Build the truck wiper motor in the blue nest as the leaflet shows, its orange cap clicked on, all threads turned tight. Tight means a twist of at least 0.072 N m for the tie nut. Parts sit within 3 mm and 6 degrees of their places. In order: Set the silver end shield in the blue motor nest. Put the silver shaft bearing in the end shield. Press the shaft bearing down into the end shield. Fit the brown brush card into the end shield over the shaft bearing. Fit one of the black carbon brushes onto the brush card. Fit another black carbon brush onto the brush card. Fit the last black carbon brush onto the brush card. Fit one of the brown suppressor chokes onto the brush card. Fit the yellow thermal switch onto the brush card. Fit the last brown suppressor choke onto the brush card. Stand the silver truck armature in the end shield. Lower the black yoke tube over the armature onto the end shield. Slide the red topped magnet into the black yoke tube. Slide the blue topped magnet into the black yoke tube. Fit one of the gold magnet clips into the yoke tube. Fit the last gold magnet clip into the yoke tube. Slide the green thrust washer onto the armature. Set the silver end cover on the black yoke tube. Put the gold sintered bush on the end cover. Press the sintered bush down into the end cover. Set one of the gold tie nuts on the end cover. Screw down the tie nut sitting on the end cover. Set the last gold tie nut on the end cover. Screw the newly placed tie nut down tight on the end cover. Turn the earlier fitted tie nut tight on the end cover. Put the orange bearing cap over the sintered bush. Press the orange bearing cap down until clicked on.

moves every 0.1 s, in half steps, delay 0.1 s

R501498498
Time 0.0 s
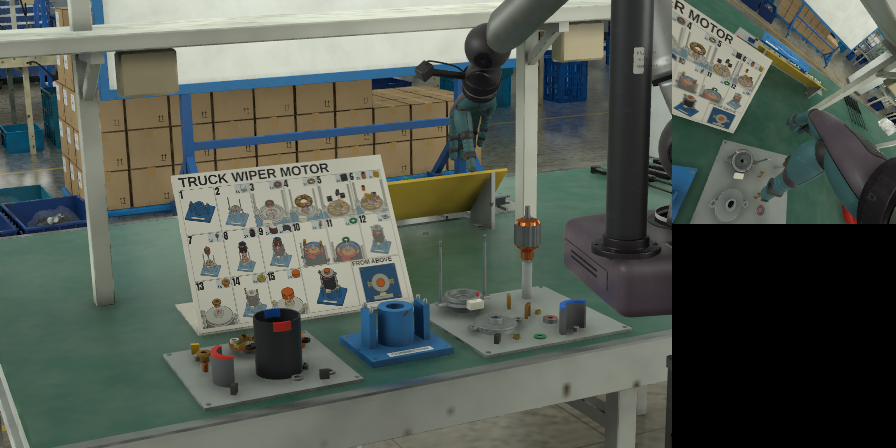C514 R552592738500600500489500599096t515488623i521606624m504606625r487607622l472604602e603488654

B498503502
B494511507
B488521513
B481531520
B476540525
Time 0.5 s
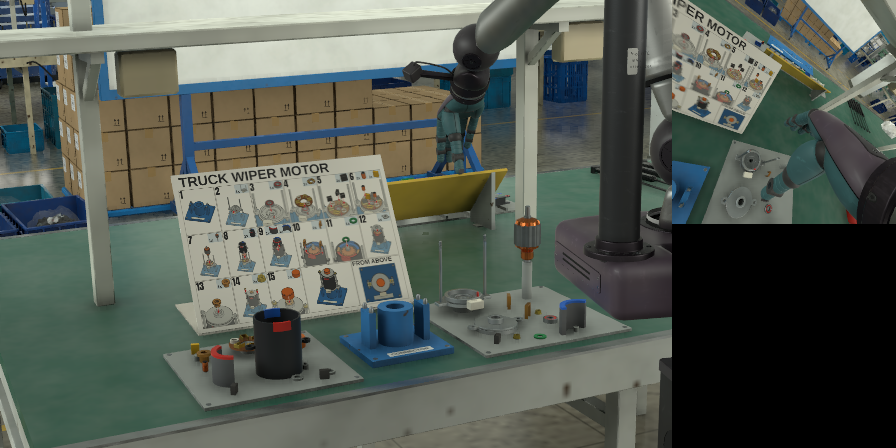C514 R544592732500600500486500599096t515488623i521606624m504606625r487607622l472604602e598488651

R499498496 B472547530
B469552533
R502500499 B467554534
B466554534
B467552534
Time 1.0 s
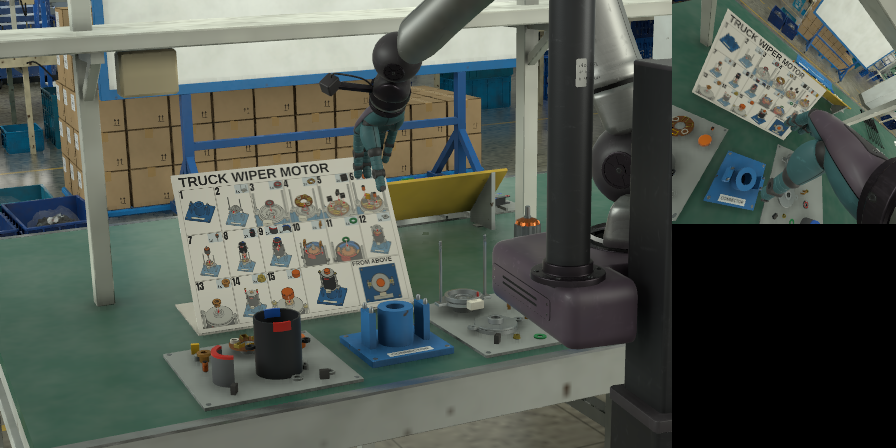C514 R506592701500600500475500597096t515488623i521606624m504606625r487607622l472604602e571488628

B470549532
B474544528
B478536523
B483527518
B489518512
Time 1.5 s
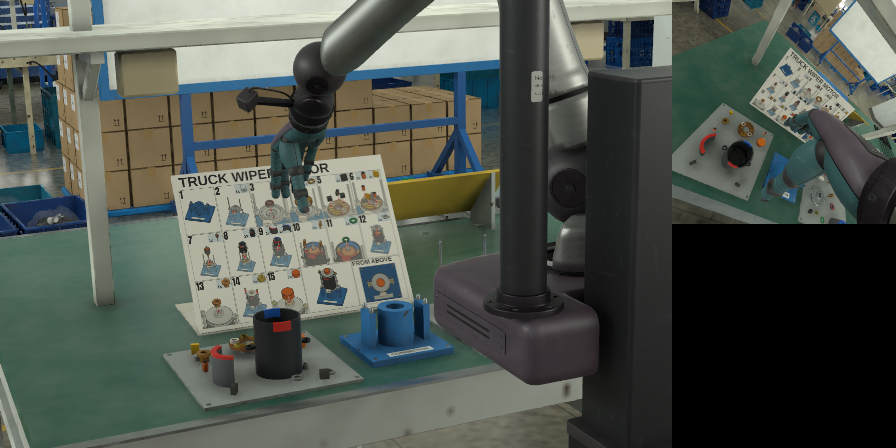C514 R476592669501600500464500593096t515488623i521606624m504606625r487607622l472604602e548488603

hold
hold
hold
hold
hold
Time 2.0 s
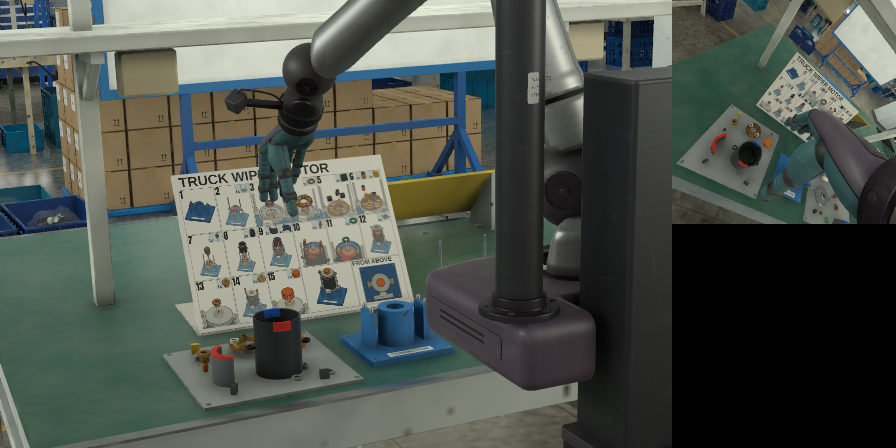C514 R473592666500600500463500593096t515488623i521606624m504606625r487607622l472604602e544488598

hold
hold
hold
hold
R502506499e500508500
R501522498e500524500
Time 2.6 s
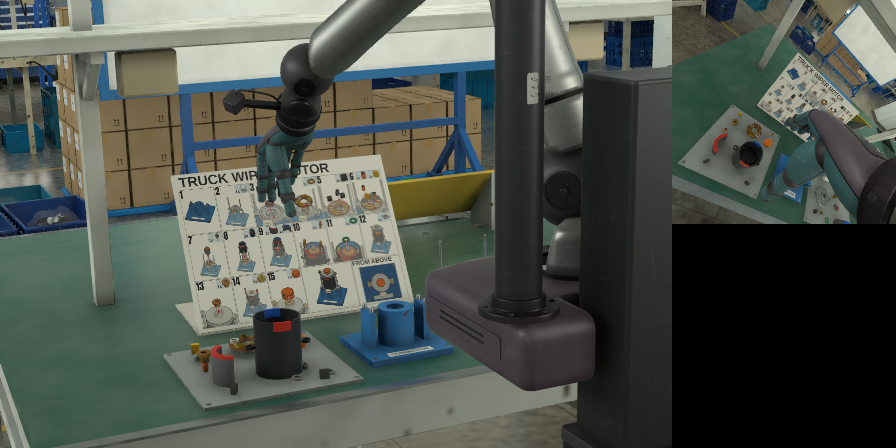C514 R473592666500600500463500593096t515488623i521606624m504606625r487607622l472604602e544488598

R501542498e498540501
R504556499e494550502
R504560499e492552502
R504552499e496550501
R504546499e500548500
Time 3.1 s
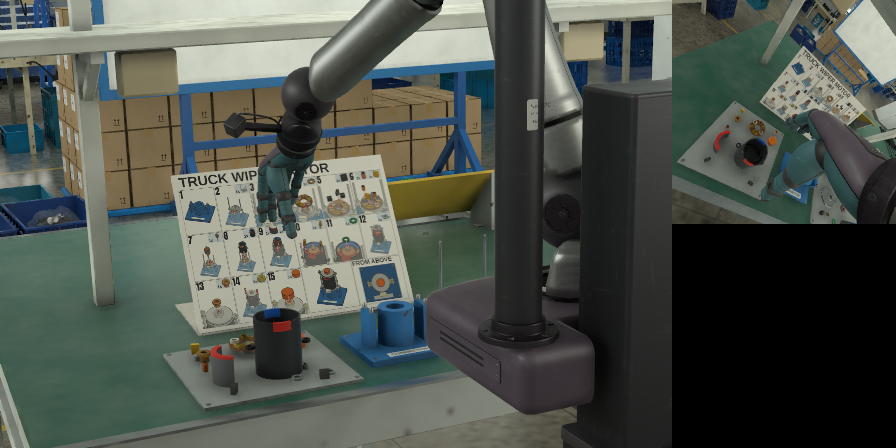C514 R473602666500600500463500593096t515488623i521606624m504606625r487607622l472604602e543497599

R504536499e506546498
R504522499e508536498
hold
hold
hold
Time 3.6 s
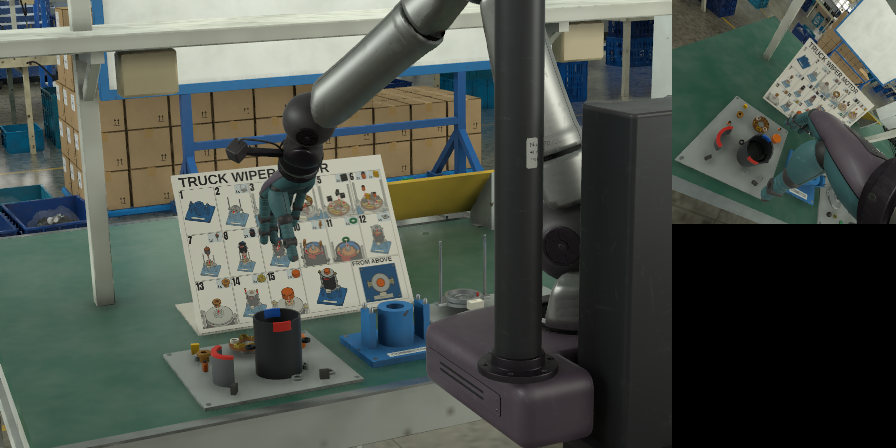C514 R473609666500600500463500593096t515488623i521606624m504606625r487607622l472604602e544505598

R501500498
hold
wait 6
Rm500497500
Ri498500500m500480498r500487501l500497502
Ri496500500m500453483r500460494l502476507
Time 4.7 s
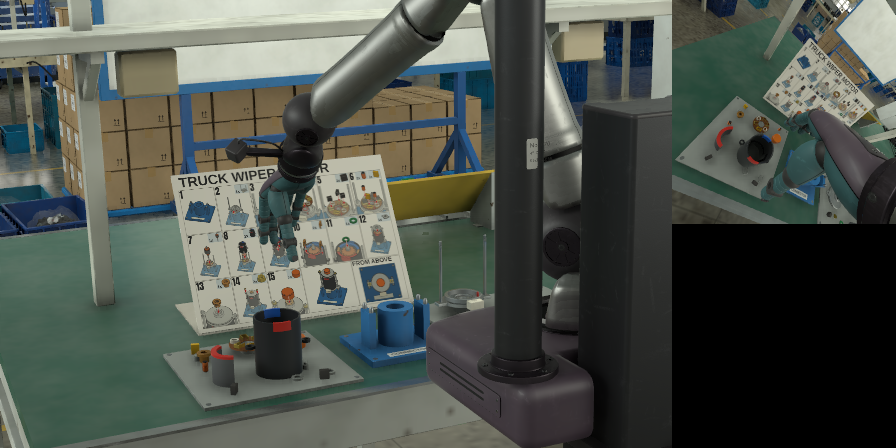C514 R473609665500600500463500593096t515488623i521606624m504604625r487606622l472604602e544505598

Ri495500500m502446459r502440468l506444494
Rm503463455r503452451l507441464
Ri498500500m502487470r502479456l504465454
Rr501496477l501494469
Rm500500496l500501487
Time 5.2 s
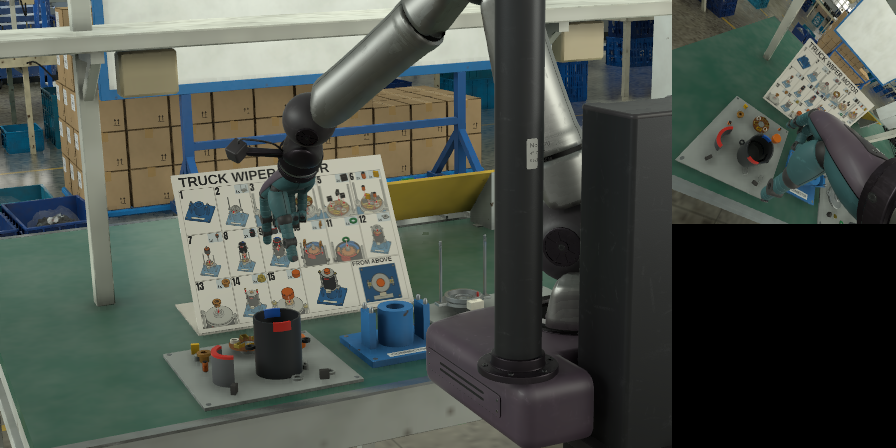C514 R473609665500600500463500593072t515488623i515605624m506544577r490540571l478537568e544505598

hold
R515500510r500500498l501500498
R533502529501498498500l500500499
R558504553501496496500
R579508570500496494500
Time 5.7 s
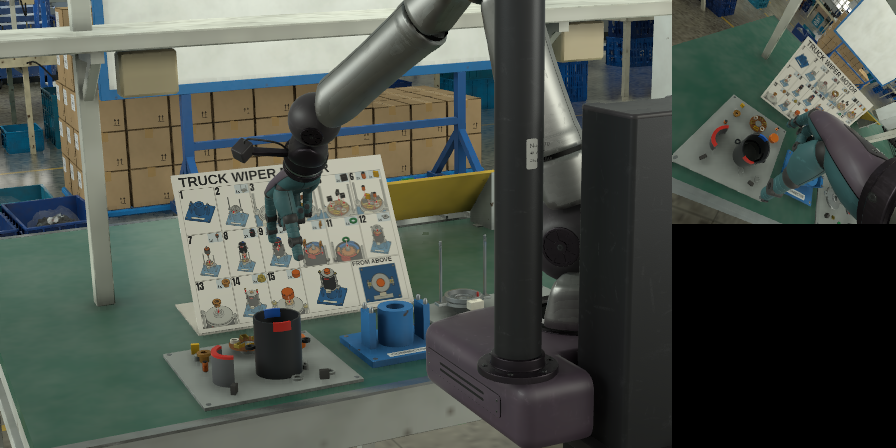C514 R476610669501600500462500593072t515488623i515606624m506544574r490540566l479539560e544505599

R593510583500496494500
R598512588502496493500
R599514589502494493500
R599516589502494493500
R599518589502496493500
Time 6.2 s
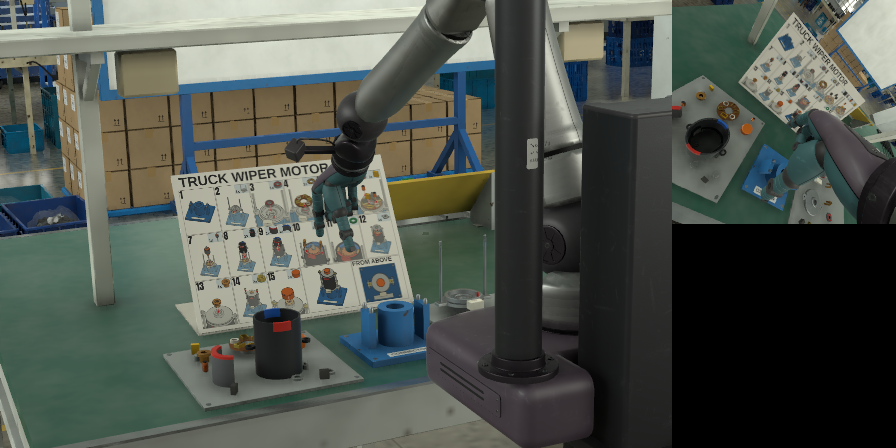C514 R496612688507600501459502591072t515488623i515606624m506544574r490540566l478539560e549506607

R601520589502496493500
R599520589502494493500
R598522588502494493500
R598526588502496493500
R598530588502496493500
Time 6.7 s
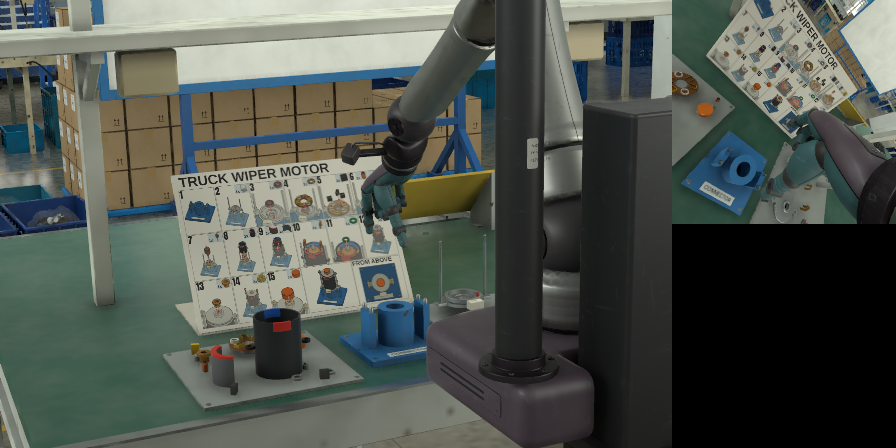C514 R518617709512599503455503589072t515488623i515606624m506544574r490540566l478539560e556509620

R596536586502496493500
R596538586502494493500
R593546583502494493500
R590552581504496493500
R585564577504496493500
